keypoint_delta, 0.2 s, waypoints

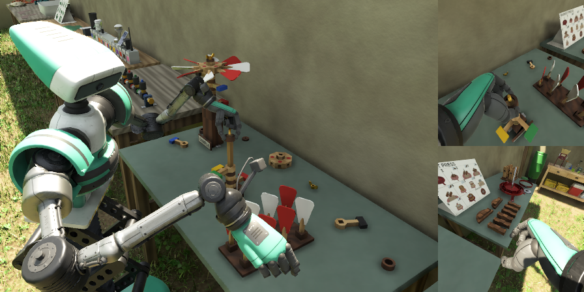R 113 584 563, 33 91 25, 60 0 -80, 32, tips 15 14 124, 16 79 126, 6 43 74, -10 40 66, -21 39 60. L 25 621 1201, 11 87 -48, -97 -1 -22, 18, tips 16 -22 124, 16 -66 125, 7 -45 62, -10 -42 56, -22 -42 51. Base. Camera 1629, -1 48 88, 100 3 0

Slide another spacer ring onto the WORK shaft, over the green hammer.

R500500500498501503503501496t500500500i500501500m500500500r500500500l500500500 L500544500515501505486501498t501489498i501509498m500501500r500499499l500500501 B500500500
